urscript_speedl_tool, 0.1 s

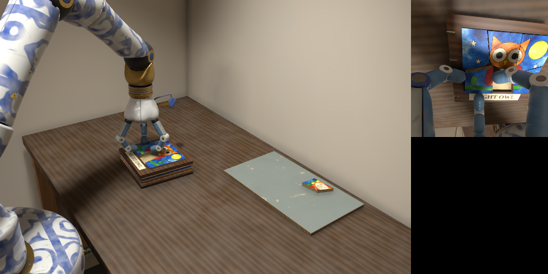R -157 552 976, 0 100 -8, 8 -8 -99, 42, tips 0 -32 133, 26 15 132, -22 12 131. Base. Camera 596, 1 46 89, 100 -1 0

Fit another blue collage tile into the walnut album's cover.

speedl(in_tool([0.000, 0.000, 0.000, 0.00, 0.00, 0.00]), a=5)
rq_move(207)
set_thumb([0.000, 0.000, 0.000])
set_index([0.000, 0.000, 0.000])
set_middle([0.000, 0.000, 0.000])
set_base([0.000, 0.000, 0.00])
